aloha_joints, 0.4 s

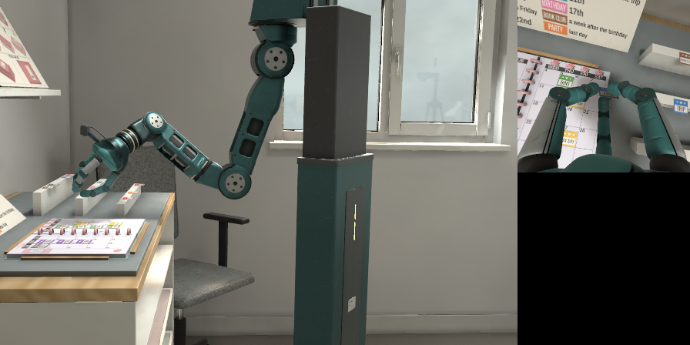R joints -41 11 120 36 -75 106, 417 373 964, 53 42 -73, 40 -89 -22, 16, tips 0 -17 152, 14 8 152, -13 8 152. Torso joints 665. Base. Camera -799 1478 1205, 52 -84 -12, -85 -53 2
[-0.721, 0.197, 2.092, 0.633, -1.310, 1.843, 0.11, 0.000, -0.017, 0.152, 0.014, 0.008, 0.152, -0.013, 0.008, 0.152, 0.665, 0.000, 0.000, 0.000]

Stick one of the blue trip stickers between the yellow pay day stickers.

[-0.888, 0.150, 2.150, 0.513, -1.373, 2.024, 0.12, 0.000, -0.017, 0.153, 0.015, 0.009, 0.153, -0.015, 0.009, 0.153, 0.665, 0.000, 0.000, 0.000]
